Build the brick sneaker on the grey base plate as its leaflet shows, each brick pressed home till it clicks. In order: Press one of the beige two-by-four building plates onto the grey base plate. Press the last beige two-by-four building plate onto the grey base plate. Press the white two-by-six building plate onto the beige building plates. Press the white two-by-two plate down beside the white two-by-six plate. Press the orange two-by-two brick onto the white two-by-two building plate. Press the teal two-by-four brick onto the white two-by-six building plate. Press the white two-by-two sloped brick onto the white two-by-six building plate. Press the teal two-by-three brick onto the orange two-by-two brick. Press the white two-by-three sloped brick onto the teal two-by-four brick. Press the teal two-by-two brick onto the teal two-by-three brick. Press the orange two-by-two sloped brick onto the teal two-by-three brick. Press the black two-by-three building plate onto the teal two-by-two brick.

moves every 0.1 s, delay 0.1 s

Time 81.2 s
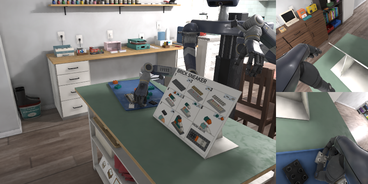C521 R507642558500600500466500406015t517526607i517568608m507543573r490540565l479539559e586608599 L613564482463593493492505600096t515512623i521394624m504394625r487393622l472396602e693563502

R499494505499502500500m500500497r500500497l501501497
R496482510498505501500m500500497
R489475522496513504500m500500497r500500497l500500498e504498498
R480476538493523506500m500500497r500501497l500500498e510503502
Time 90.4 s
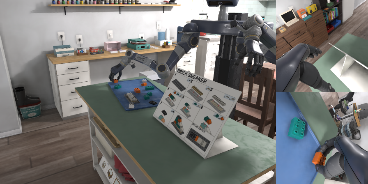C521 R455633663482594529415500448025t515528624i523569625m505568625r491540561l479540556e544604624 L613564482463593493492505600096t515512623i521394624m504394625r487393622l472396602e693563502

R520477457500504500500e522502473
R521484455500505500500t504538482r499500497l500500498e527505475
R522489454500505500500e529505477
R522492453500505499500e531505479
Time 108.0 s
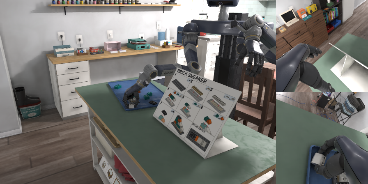C521 R490638551500600500400500504027t515526624i524568625m506567625r490540565l478539559e586593587 L613564482463593493492505600096t515512623i521394624m504394625r487393622l472396602e693563502

R501483504500499500500t504538483i498479493m499479491r500500497
R502473513500495501500l500500498
R503469525500489500500r500500497l500500498e511494496
R505475537500484499500
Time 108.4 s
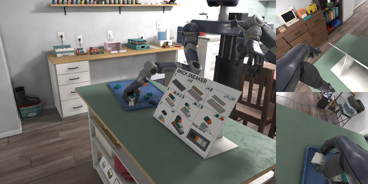C521 R490631554499600500400499501025t515527624i524568625m507567625r490540561l479540556e587592586 L613564482463593493492504600096t515512623i521394624m504394625r487393622l472396602e693563502

R505486544500480500500r500501497l500501498
R504498540500482500500
R503507528500488500500t505539482l500501498
R502509516500493500500r499501499l500501498
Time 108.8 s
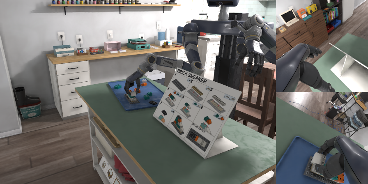C521 R492624570500600500403500475025t515527624i524568625m507567625r490541558l478541553e591593586 L613564482463593493492505600096t515512623i521394624m504394625r487393622l472396602e693563502

R501505506
R500501502
Rr500501499
hold
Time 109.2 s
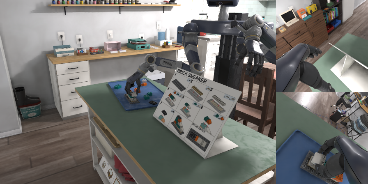C521 R492627574500600500405500469025t515527624i524568625m507567625r490541557l478542551e591596588 L613564482463593493492504600096t515512623i521394624m504394625r487393622l472396602e693563502

R500503502
R499509503501500500500
R499511504
R499508503
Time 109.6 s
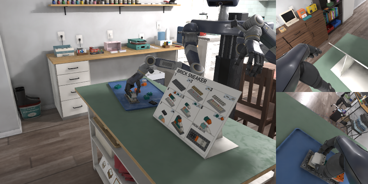C521 R492629574500600501405500469025t515527624i524568625m507567625r490542556l478542551e591597589 L613564482463593493492505600096t515512623i521394624m504394625r487393622l472396602e693563502

R500504502
R500502502
R500501502
hold
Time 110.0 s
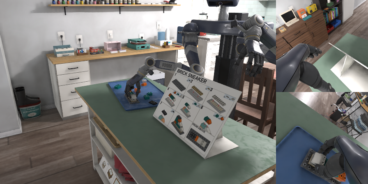C521 R492631575500600501405500469025t515527624i524568625m507567625r490542556l478542551e591598589 L613564482463593493492505600096t515512623i521394624m504394625r487393622l472396602e693563502

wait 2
R500500501
R501501501
R501502501
R500503501
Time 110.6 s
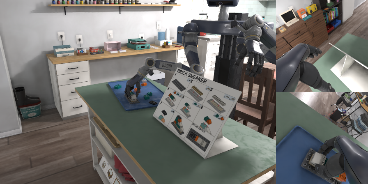C521 R492632575500600501405500469025t515527624i524568625m507567625r490542556l478542551e591598590 L613564482463593493492505600096t515512623i521394624m504394625r487393622l472396602e693563502

R500505501e500498499
R501507502500500499500
R501509502
R501511502500500499500
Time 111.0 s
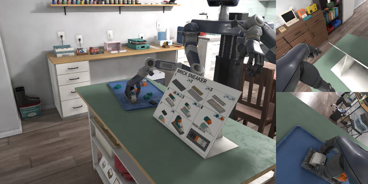C521 R492633575499600500405500469025t515527624i524568625m507567625r490542556l478542551e591598589 L614564482463593493492505600096t515512623i521394624m504394625r487393622l472396602e693563502

R501510502
hold
hold
R501505502t504530488i498485495m498484494r500501500
